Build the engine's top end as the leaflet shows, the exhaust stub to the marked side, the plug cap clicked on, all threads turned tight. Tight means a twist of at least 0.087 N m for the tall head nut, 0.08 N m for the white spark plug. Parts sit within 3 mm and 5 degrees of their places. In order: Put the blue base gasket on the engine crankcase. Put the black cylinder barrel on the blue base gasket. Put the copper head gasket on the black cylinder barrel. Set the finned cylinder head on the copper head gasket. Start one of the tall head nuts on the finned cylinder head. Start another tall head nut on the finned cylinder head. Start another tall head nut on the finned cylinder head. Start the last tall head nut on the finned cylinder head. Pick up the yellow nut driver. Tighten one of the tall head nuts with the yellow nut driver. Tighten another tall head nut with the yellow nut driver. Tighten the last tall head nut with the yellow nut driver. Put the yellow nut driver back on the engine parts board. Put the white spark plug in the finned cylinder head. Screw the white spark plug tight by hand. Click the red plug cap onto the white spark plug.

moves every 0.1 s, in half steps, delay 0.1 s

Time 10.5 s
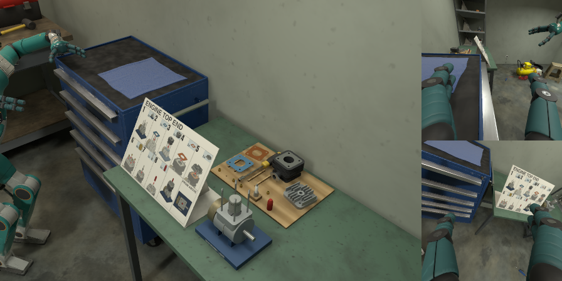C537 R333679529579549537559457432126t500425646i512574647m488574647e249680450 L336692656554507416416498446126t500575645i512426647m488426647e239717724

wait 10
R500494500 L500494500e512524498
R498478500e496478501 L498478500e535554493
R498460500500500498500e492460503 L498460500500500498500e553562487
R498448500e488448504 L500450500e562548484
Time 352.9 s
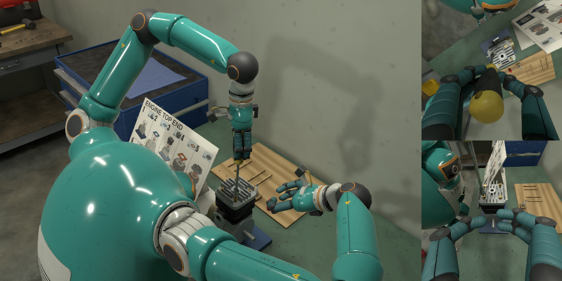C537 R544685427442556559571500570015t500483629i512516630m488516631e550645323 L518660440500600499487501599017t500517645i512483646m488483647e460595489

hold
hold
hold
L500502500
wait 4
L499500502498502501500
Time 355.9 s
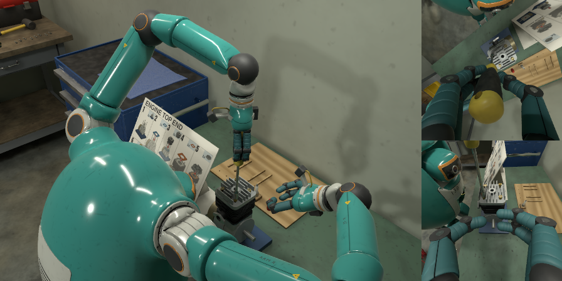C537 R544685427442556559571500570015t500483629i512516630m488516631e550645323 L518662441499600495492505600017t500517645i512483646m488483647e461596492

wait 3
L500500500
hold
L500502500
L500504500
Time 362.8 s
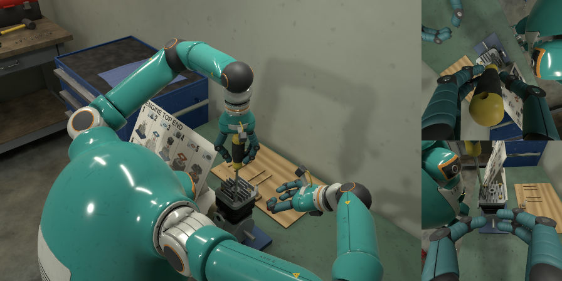C537 R544685427442556559571500570015t500483629i512516630m488516631e550644323 L517666441503600500401503484027t500522645i512478646m488478647e477620504

L501498498498394501500
L502500499498394501500e484466485
L502500499498396499500
L502500499498396499500
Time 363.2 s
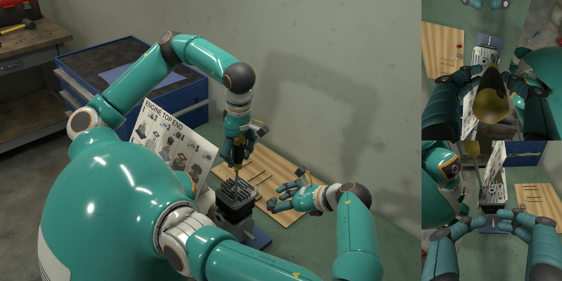C537 R544686427442556559571500570015t500483629i512516630m488516631e550644323 L517666440501600501442501419032t500525645i512476646m488476647e474613501

L502500501496394499500
L502498501496394499500e477468487
L502498501496396499500
L500498500498396499500
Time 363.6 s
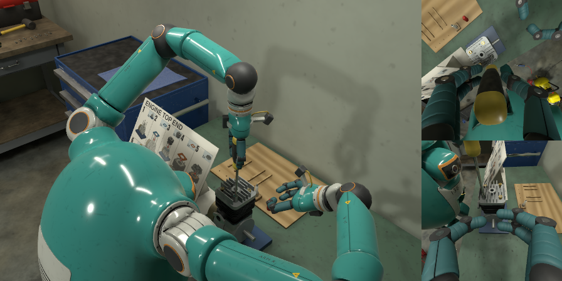C537 R544686427442556559571500570015t500483629i512516630m488516631e550644323 L518666440500600500515500401032t500525645i512476646m488476647e470607498

L500500500498394499500e477468479
L502500501499394498500
L500500500499396498500
L500500500498396499500e477468470
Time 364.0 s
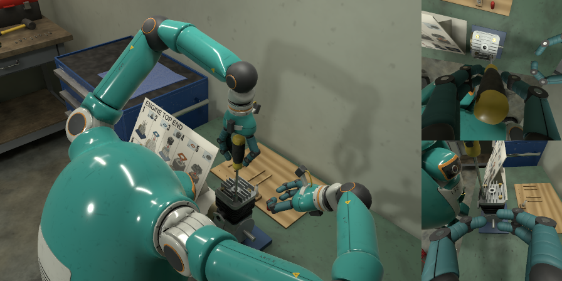C537 R544685427442556559571500570015t500483629i512516630m488516631e550644323 L518666440500600500580500441032t500525645i512476646m488476647e465600494

L500498500498394499500
L500498500498394499500e489486486
L499502502498396499500e501502502
L501500504498396499500e503504505
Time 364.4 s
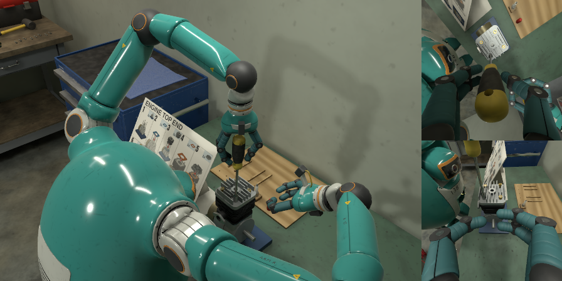C537 R544685427442556559571500570015t500483629i512516630m488516631e550645323 L518666440500600500599500514032t500525645i512476646m488476647e461595489

L499498502498394499500e500502500
L498500499498394499500t500496500i500504500m500504500e499498498
L498500499500394500500t500495500m500505500e499498496
L500498500500396500500t500495500i500504500m500505500e499498498
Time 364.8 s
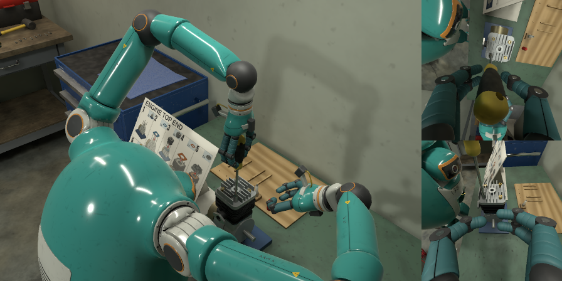C537 R544686427442556559571500570015t500483629i512516630m488516631e550644324 L518666441500600500560500580030t500524645i512477646m488477647e461595489

L500502500498396499500t500495500i500504500m500505500
L500500500498402499500i500504500m500504500
L498498499498438499500t500497499i500502499m500503499
L500500500500484500500t500489495i500508497m500509496
